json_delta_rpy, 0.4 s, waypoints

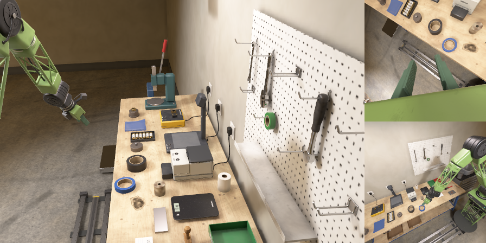R 861 -218 406, 47 -28 -84, -67 -74 -13, 44. Base. Camera -623 -523 1137, 88 -10 -46, -12 -99 -2

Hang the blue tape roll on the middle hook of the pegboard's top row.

{"arm": {"position": {"x": 5.8, "y": -55.0, "z": -139.6}, "rotation": {"roll": -1.5, "pitch": 3.6, "yaw": -8.2}}}
